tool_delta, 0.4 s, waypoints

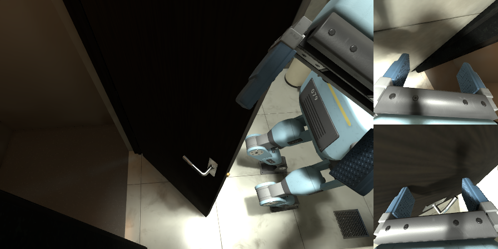R 45 766 524, -53 66 -53, -7 59 81, 94. L 94 165 90, -60 54 -59, -79 -30 54, 94. Camera 1930, 0 86 51, 100 0 0

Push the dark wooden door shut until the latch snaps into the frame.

R540468554504510506500 L507500480501510488500
